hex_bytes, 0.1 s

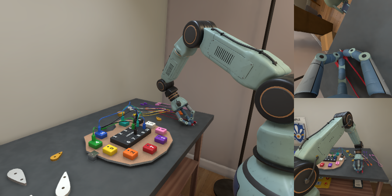R 245 367 848, 55 75 -38, -61 67 43, 3, tips 0 -7 143, 11 2 144, -10 2 144. Base. Camera 1143, 1 27 96, 100 -3 0

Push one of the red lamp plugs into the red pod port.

7FF79C78A800800800CD78008008007E67F17F28127F17EF800800800
